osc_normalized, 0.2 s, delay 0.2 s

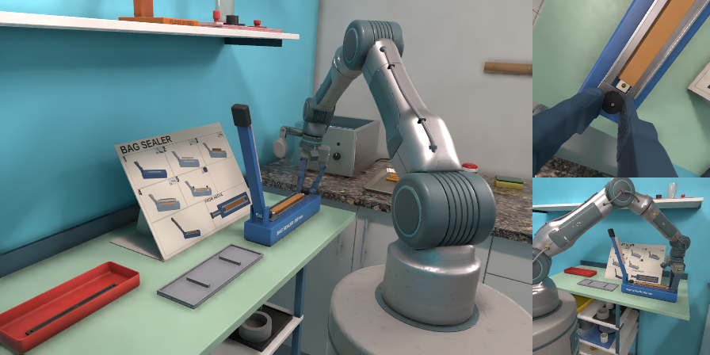R 674 160 76, 3 12 -99, 24 96 13, 23. Base. Camera -635 306 514, 96 -2 -30, -1 -100 4

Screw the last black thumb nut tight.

[0.011, -0.009, 0.000, 0.000, 0.001, -0.294, 0.67, 0.000, 0.000, 0.000]
